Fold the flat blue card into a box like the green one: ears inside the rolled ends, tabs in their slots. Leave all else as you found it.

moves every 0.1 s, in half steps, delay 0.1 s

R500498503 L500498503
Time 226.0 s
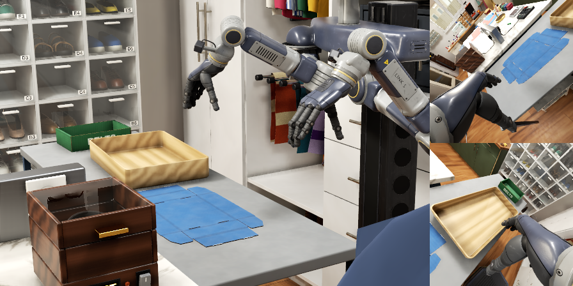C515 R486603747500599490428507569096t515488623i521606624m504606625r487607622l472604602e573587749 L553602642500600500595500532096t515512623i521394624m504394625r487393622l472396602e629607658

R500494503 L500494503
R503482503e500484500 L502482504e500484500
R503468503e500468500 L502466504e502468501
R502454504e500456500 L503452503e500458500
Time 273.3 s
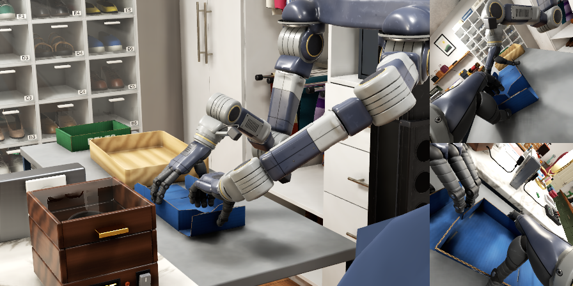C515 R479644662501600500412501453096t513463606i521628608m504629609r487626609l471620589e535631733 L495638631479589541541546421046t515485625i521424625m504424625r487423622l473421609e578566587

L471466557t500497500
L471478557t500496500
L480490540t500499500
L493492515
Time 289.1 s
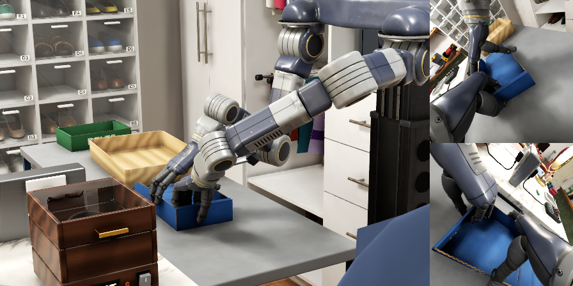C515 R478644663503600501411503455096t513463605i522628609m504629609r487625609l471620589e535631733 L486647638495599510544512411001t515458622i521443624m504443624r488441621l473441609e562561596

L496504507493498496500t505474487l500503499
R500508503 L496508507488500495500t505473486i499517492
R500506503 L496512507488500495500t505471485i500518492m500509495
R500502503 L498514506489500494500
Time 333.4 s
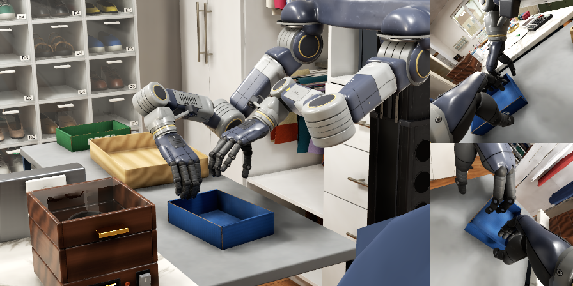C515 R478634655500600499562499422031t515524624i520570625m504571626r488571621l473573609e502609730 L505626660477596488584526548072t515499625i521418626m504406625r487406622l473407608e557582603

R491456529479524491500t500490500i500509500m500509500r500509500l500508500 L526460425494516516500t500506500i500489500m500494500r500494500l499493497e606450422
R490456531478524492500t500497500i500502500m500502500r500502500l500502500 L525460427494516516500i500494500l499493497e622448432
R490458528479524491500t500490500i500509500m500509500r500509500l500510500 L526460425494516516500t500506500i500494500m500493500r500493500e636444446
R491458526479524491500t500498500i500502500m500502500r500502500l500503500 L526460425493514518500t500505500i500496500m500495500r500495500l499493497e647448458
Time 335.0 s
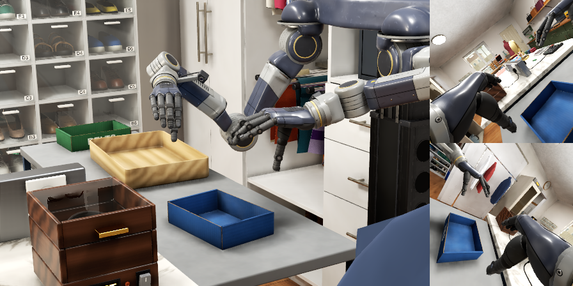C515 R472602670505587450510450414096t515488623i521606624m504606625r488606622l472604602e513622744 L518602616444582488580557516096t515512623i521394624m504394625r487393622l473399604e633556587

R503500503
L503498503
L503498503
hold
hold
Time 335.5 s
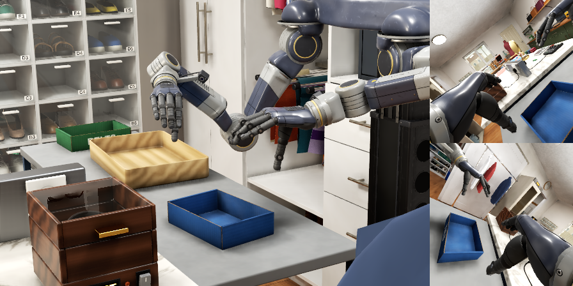C515 R472602670505587450510450414096t515488623i521606624m504606625r488606622l472604602e513622744 L518602616444582488580557517096t515512623i521394624m504394625r487393622l473399604e633556587

hold
hold
hold
hold
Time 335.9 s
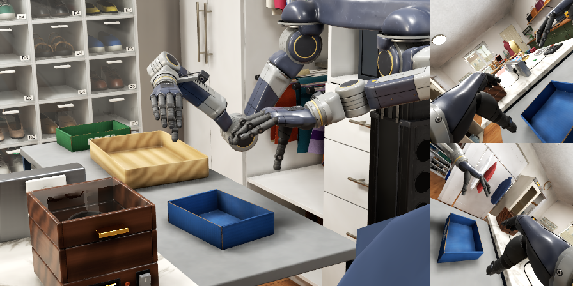C515 R472602670505587450510450414096t515488623i521606624m504606625r488606622l472604602e513622744 L518602616444582488580557517096t515512623i521394624m504394625r487393622l473399604e633556587

hold
hold
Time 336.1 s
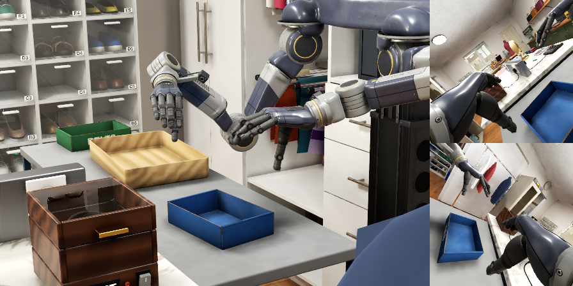C515 R472602670505587450510450414096t515488623i521606624m504606625r488606622l472604602e513622744 L518602616444582488580557517096t515512623i521394624m504394625r487393622l473399604e633556587

hold
hold
hold
hold
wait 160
done
